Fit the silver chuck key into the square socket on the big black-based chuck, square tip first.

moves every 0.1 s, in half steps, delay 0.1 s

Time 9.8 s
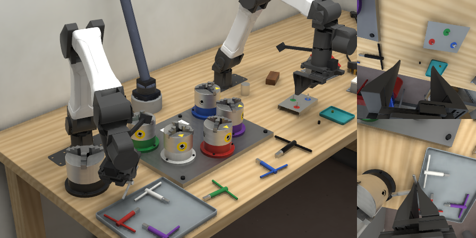C529 R474710559513596526588501453005 L598700655499600499572502569075

R497496522523516501500
R497498528525516502500
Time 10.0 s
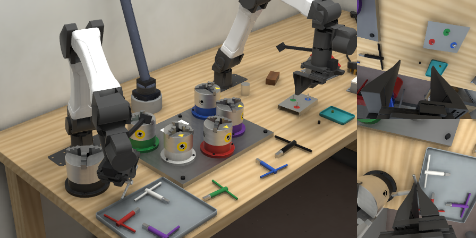C529 R474710560513595528587503450005 L598700655499600499572502569075

R495488528517514499500
R496476524511512497500
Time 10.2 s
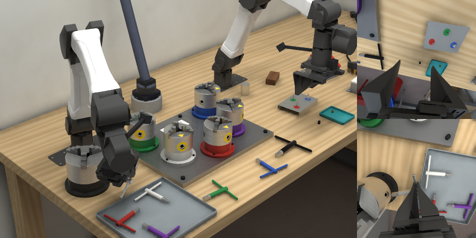C529 R474710560514595530586504449005 L598700655499600499572502569075

R494474523507510498500
hold
